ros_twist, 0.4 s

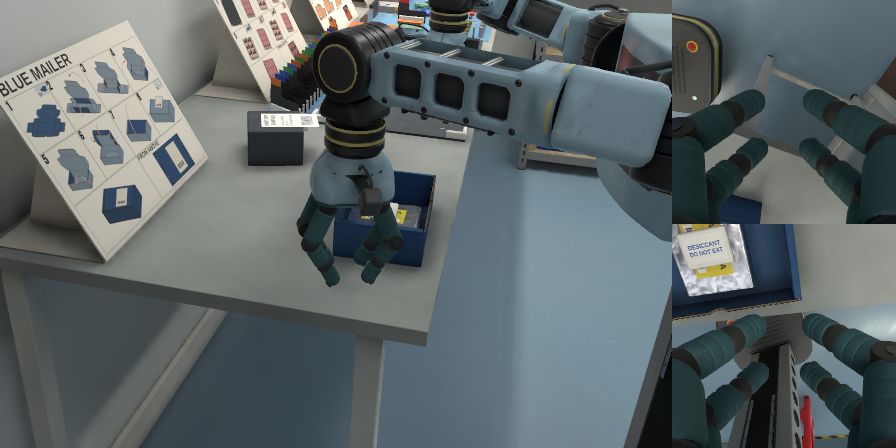R 348 -232 192, 0 0 -100, -34 -94 0, 22, tips 18 -19 131, 19 19 131, -19 19 131, -19 -19 131. L 508 260 183, 0 0 -100, 98 17 0, 23, tips 19 19 132, 19 -20 131, -19 -19 131, -19 19 131. Base. Camera 538 940 592, -2 -88 -47, -100 0 4

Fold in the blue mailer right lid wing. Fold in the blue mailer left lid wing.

right_twist: {linear: {x: -0.002, y: -0.002, z: -0.001}, angular: {x: 0.00, y: 0.00, z: 0.00}}
right_gripper: {position: 0.022}
right_thumb: {thumb_x: 0.000, thumb_y: 0.000, thumb_z: 0.000}
right_index: {index_x: 0.000, index_y: 0.000, index_z: 0.000}
right_middle: {middle_x: 0.000, middle_y: 0.000, middle_z: 0.000}
right_ring: {ring_x: 0.000, ring_y: 0.000, ring_z: 0.000}
left_twist: {linear: {x: -0.001, y: -0.003, z: 0.001}, angular: {x: 0.00, y: 0.00, z: 0.00}}
left_gripper: {position: 0.023}
left_thumb: {thumb_x: 0.000, thumb_y: 0.000, thumb_z: 0.000}
left_index: {index_x: 0.000, index_y: 0.000, index_z: 0.000}
left_middle: {middle_x: 0.000, middle_y: 0.000, middle_z: 0.000}
left_ring: {ring_x: 0.000, ring_y: 0.000, ring_z: 0.000}
cmd_vel: {linear: {x: -0.227, y: -0.103}, angular: {z: -0.386}}
